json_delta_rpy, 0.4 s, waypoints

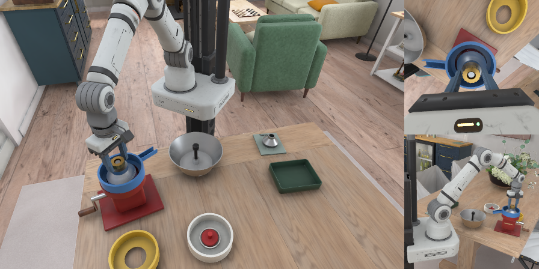R 642 143 206, -1 0 -100, 100 -5 -1, 48. Base. Camera 972 600 756, -67 -35 -66, -47 88 0

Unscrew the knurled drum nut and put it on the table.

{"arm": {"position": {"x": -0.9, "y": 0.3, "z": 0.1}, "rotation": {"roll": -0.1, "pitch": -0.1, "yaw": -53.3}}}
